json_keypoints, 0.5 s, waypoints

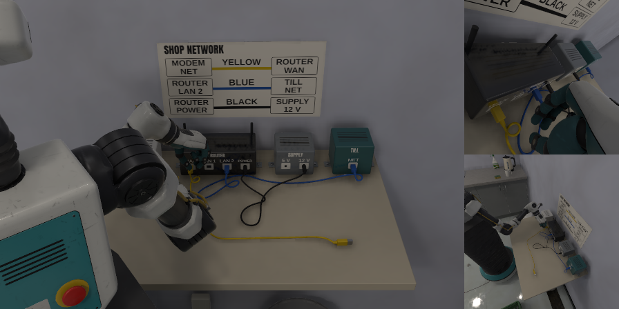R 410 -520 92, -3 -6 -100, -7 -100 6, 9, tips 15 35 123, 24 59 125, 6 59 125, -10 40 66, -21 39 59. Base. Camera -651 55 994, 68 -45 -59, -56 -83 -2
{"arm": {"points": [413.8, -512.7, 211.9, 410.7, -505.0, 91.2, 408.7, -534.2, 93.0], "thumb": [15.4, 34.7, 123.4], "index": [23.6, 58.6, 125.0], "middle": [6.2, 59.4, 124.5], "ring": [-10.2, 40.1, 65.5], "little": [-21.3, 39.4, 59.1]}, "base": [0.0, 0.0, 0.000]}

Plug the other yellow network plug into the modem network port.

{"arm": {"points": [421.0, -519.3, 209.2, 384.6, -511.6, 94.0, 400.5, -539.0, 91.5], "thumb": [15.4, 33.7, 124.4], "index": [23.3, 60.2, 124.9], "middle": [6.2, 60.6, 125.5], "ring": [-10.0, 40.1, 66.5], "little": [-21.2, 39.4, 60.2]}, "base": [-0.2, 0.1, 0.000]}
